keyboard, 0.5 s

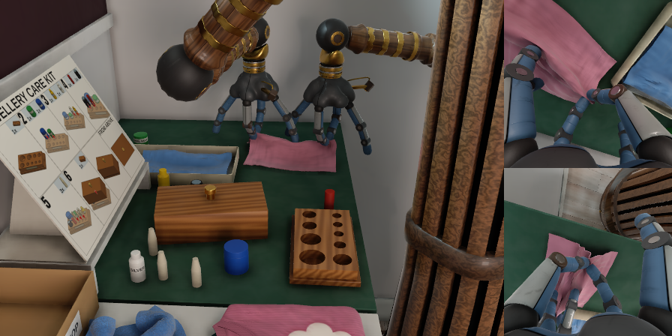R 197 591 1375, 0 100 0, -54 0 -84, 0, tips 0 -10 175, 116 0 177, 0 9 173, -116 0 177. L 3 591 1428, 0 100 0, -34 0 -94, 0, tips 0 10 175, 116 0 177, 0 -9 173, -116 0 177. Base. Camera 652, 0 44 90, 100 1 0

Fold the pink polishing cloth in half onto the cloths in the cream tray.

R> r51 w3 q1 L> a2 r51 e1
